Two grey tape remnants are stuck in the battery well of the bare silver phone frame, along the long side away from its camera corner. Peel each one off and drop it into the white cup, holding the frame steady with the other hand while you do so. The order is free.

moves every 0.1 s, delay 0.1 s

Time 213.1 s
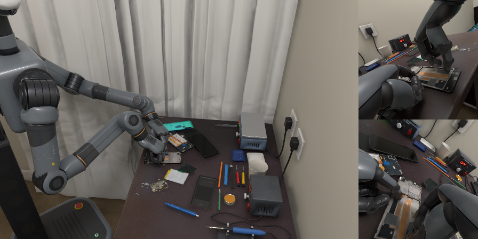C535 R471720489494600504597507475000t517523624i523535605m506544575r487541567e386691433 L471726511495592460423522560000t536422595i530390621m506460565r487463559e372670566

Li500515504
Li500515504
Li500515504
Li500515504
R500500500 Li500514504
R498500499 Li500514504
R497501498 Li500514504
R498501498 Li500514504
R499501499 Li500515504
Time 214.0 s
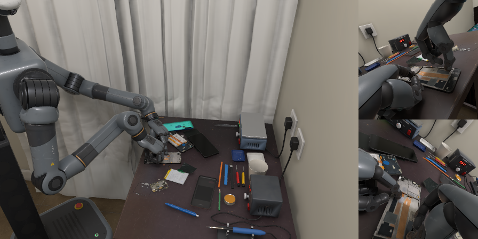C535 R470720488494600504597507475000t517523624i523535605m506544575r487541567e385691432 L471726511495592460423522560000t536422595i530390621m506460565r487463559e372670566

Li500515504
Li500515504
Li500514504
Li500514504
Li500514504
R501502500 Li500514504
Li500514504
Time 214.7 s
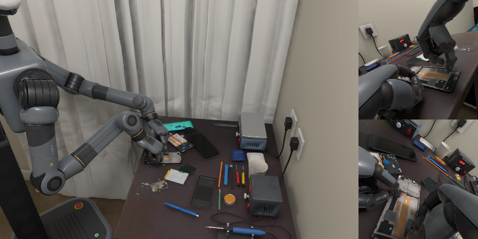C535 R469720488494600504597507475000t517523624i523535605m506544575r487541567e385691432 L471726511495592460423522560000t536422595i530390621m506460565r487463559e372670566

R501502500 Li500514504
Li500514504
R501502500 Li500514504
Li500514504
R501501500 Li500514504
Li500515505
Li500515505
Li500515504
Li500514504
Li500513504
Li500514504
Li500514504
R502501500 Li500514504
R503501500 Li500514504
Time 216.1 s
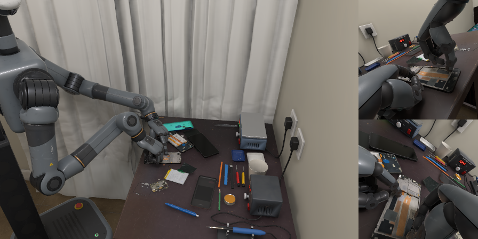C535 R469720488494600504597507475000t517523624i523535605m506544575r487541567e384691432 L471726511495592460423522560000t536422595i530390621m506460565r487463559e372670566

R504501501 Li500514504
Li500514504
R503501500 Li500514504
Li500514504
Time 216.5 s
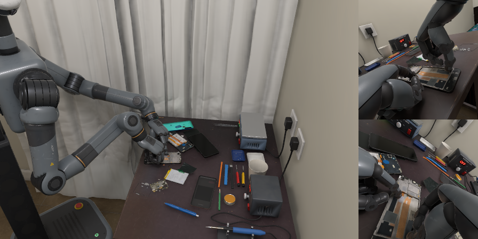C535 R470720488494600504597507475001t517522624i523535605m506544575r487541567e385691432 L471726511495592460423522560000t536422595i530390621m506460565r487463559e372670566

Li500514503
R502501500 Li500514503
Li500514504
Li500515504
R502501500 Li500515504
R503501500 Li500515504
Li500515504
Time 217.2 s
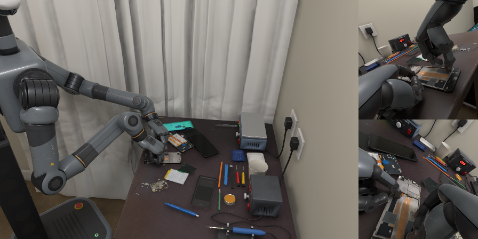C535 R470720488494600504597507475002t516521624i523535605m506544575r487541567e385691432 L471726511495592460423522560000t536422595i530390620m506460565r487463559e372670566

Li500515504
Li500515505
Li500516505
Li500516505
Li500516504
R502500500 Li500516504
Li500516504
Li500515504
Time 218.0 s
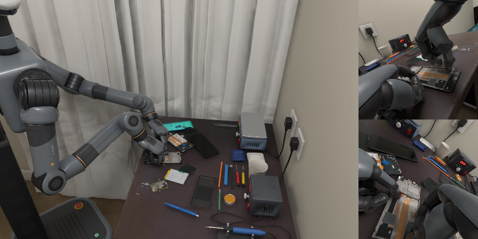C535 R471720488494600504597507475001t517522624i523535605m506544575r487541567e386691433 L471726511495592460423522560000t536422595i530390621m506460565r487463559e372670566

Li500515504
Li500515504
Li500515504
R501501500500500502500 Li500515504
R499502500500500505500 Li500515504
R499502501500500507500 Li500515504
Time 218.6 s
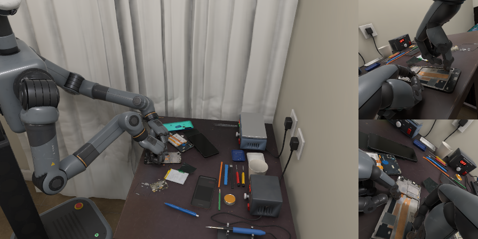C535 R470720488491600504596510475000t517523624i523535605m506544575r487541567e386691433 L471726511495592460423522560000t536422595i530390621m506460565r487463559e372670566

R499502501500500507500 Li500515504
R500502501500500505500 Li500515505
R501501500500500503500 Li500515505
Li500515504
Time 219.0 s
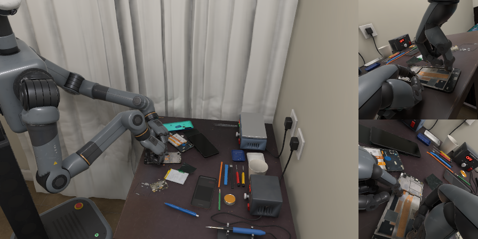C535 R470720488483599504595517475000t517523624i523535605m506544575r487541567e388692436 L471726511495592460423522560000t536422595i530390621m506460565r487463559e372670566

Li500514504
Li500514504
Li500514504
Li500514504
R501502500 Li500515504
Li500515504
R501502500 Li500515504
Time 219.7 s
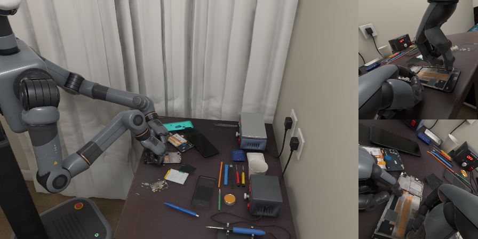C535 R470721488483599504595517475000t517523624i523535605m506544575r487541567e388692435 L471726511495592460423522560000t536422595i530390621m506460565r487463559e372670566

R501502500 Li500514504
Li500514504
R501502500 Li500514504
Li500514504
R501501500 Li500514504
Li500514504
Li500514504
Li500514504
Li500514504
Li500514503
Li500514503
R502501501 Li500514504
R503501501e505499494 Li500515504
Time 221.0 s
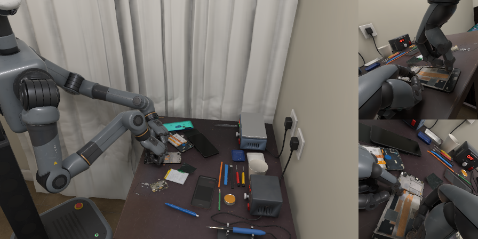C535 R470721488483598504595517475000t517523624i523535605m506544575r487541567e388692436 L471726511495592460423522560000t536422595i530390620m506460565r487463559e372670566

R503501500e506498493 Li500515504
R504501499 Li500515504
Li500515504
R504501500 Li500515504
